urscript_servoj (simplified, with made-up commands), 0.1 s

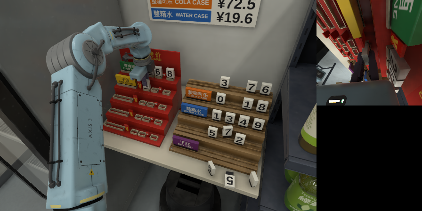R joints -33 53 -30 66 3 79 71, 672 203 164, 1 -1 -100, 100 0 1, 11. Torso joints 575. Base. Camera 78 -176 678, 63 36 -69, 41 -91 -11
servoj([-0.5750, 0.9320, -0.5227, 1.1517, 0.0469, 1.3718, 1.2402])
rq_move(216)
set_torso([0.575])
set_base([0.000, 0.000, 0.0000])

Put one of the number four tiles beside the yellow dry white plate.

servoj([-0.5751, 0.9326, -0.5225, 1.1532, 0.0483, 1.3693, 1.2407])
rq_move(180)
